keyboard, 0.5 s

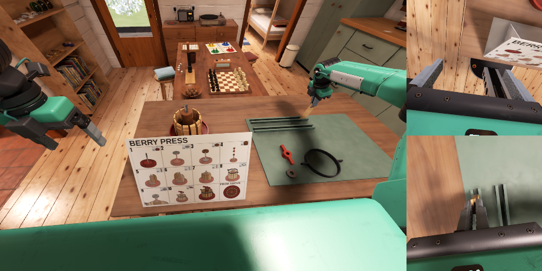R 614 484 603, 34 94 2, 7 0 -100, 7. L -320 280 196, 0 100 0, 100 0 9, 110. Base. Camera 617, 0 79 61, 100 0 0

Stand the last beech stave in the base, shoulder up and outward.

R> a3 r42 s1 q1 x7
